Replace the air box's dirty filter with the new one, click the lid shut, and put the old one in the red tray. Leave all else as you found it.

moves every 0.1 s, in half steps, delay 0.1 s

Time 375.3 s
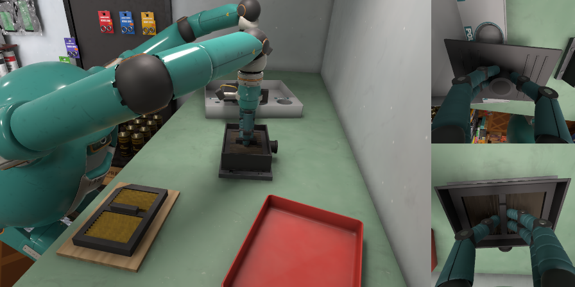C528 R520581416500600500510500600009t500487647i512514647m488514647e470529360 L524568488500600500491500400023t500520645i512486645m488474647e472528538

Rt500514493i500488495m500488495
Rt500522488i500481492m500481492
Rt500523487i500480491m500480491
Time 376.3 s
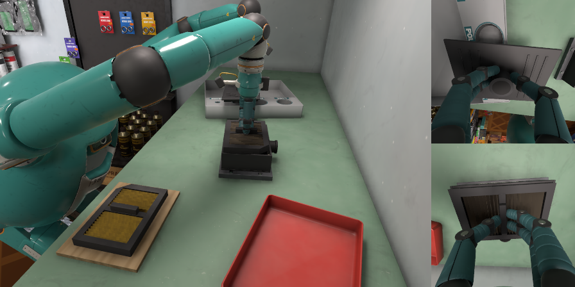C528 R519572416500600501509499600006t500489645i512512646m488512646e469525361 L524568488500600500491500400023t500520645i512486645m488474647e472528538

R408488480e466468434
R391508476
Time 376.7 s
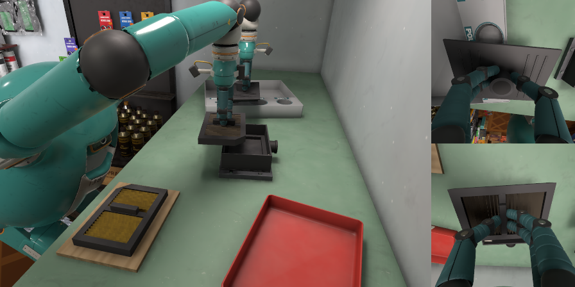C528 R502566413501600501509499600006t500489645i512512646m488512646e462519349 L524568488500600500491500400023t500520645i512486645m488475647e472528538

R406528481e472496450
R438546488e484504466
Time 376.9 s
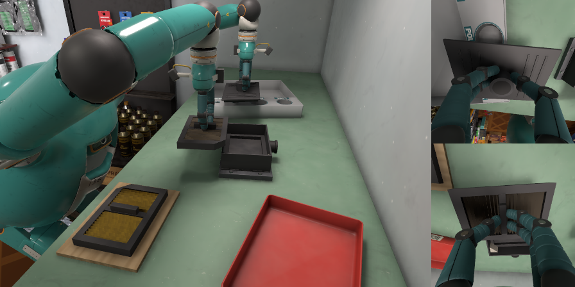C528 R490568410501600500509500600006t500489645i512512646m488512646e459518343 L524568488500600500491500400023t500520645i512486645m488475647e472528538

R468562494e498514480
R490570498
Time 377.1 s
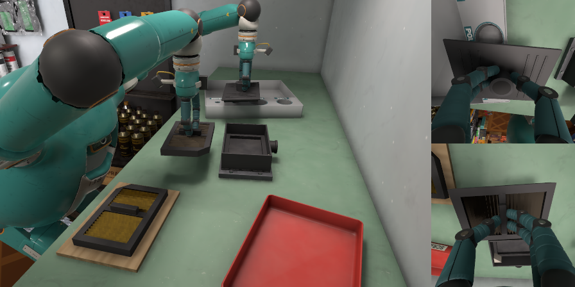C528 R483573409501600500509500600006t500489645i512512646m488512646e457518339 L524568488500600500491500400023t500520645i512486645m488474647e472529538

R497568500
R500558500
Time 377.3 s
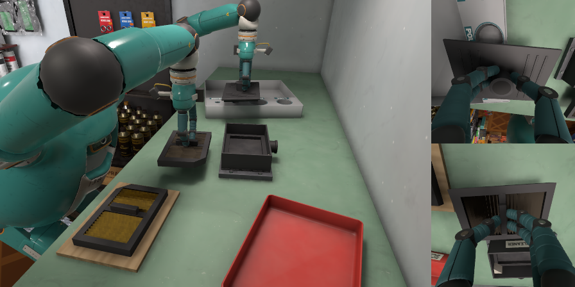C528 R482580408500600500510500600006t500489645i512512646m488512646e458521337 L524568488500600500491500400023t500520645i512486645m488474647e472528538

R500542500
R500522500
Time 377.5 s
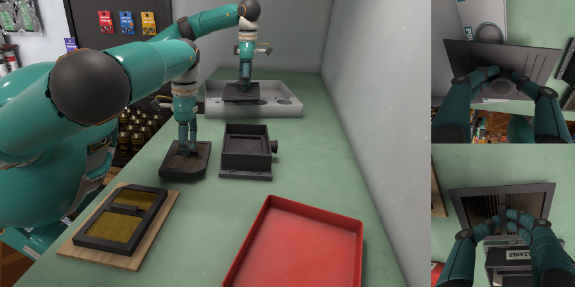C528 R482587408500600500509500600006t500489645i512512646m488512646e459524337 L524568488500600500491500400023t500520645i512486645m488474647e472528538

hold
hold
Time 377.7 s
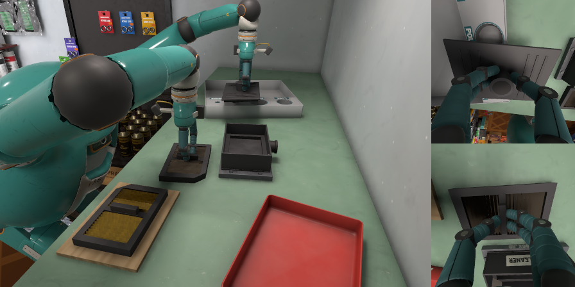C528 R482589409500600500509500600006t500489645i512512646m488512646e460525337 L524568488500600500491500400023t500520645i512486645m488474647e472528538

R500510500t500518491i500486494m500486494
Rt500506497i500495498m500495498
Rt500499500i500501500m500501500
Rt500498500i500502500m500502500
Rt500497500i500504500m500504500
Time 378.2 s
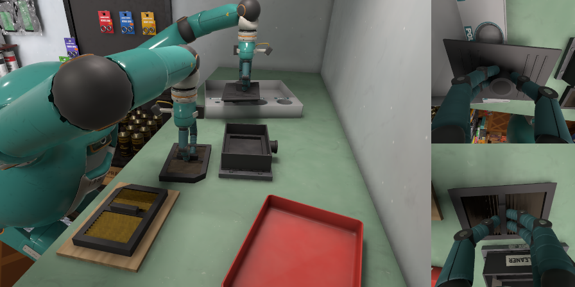C528 R482589409500600500509500600008t500487645i512513646m488513646e460525337 L524568488500600500491500400023t500520645i512486645m488474647e472528538

R501506499t500496500i500505500m500505500
R500486500t500491501i500509501m500509501
R499462499t500490501i500510501m500509501
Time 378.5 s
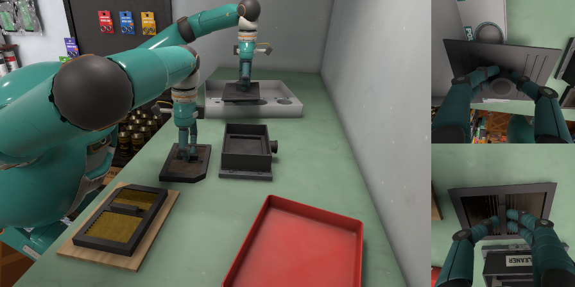C528 R482589409500600500509500600011t500486644i512514645m488514645e460525337 L524568488500600500491500400023t500520645i512486645m488474647e472528538

R495436491t500494501i500505501m500505501e478470493
R489430478i500501500m500501500e469468482
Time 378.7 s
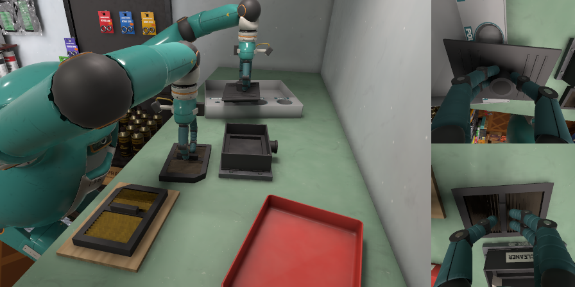C528 R482586409500600500509500600023t500480645i512520646m488520646e459524337 L524568488500600500491500400023t500520645i512486645m488474647e472528538

R475450450500504500500t500501500m500499500e459482456
R464480423500508500500t500501500e448500432
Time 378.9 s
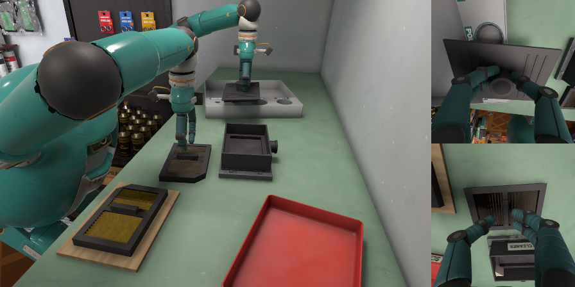C528 R480578406500600500509500600027t500478645i512522647m488522647e456520335 L524568488500600500491500400023t500520645i512486645m488474647e472528538

R457494409500508500500i500499500e437510420
R453498408500506500500e431516422
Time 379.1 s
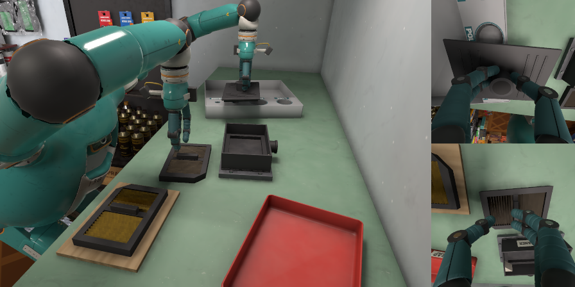C528 R477575399500600500512500599026t500478645i512521646m488521647e450520328 L524568488500600500491500400023t500520645i512486645m488474647e472528538

R453500411499506501500e425518424
R453502408499506501500e419522430
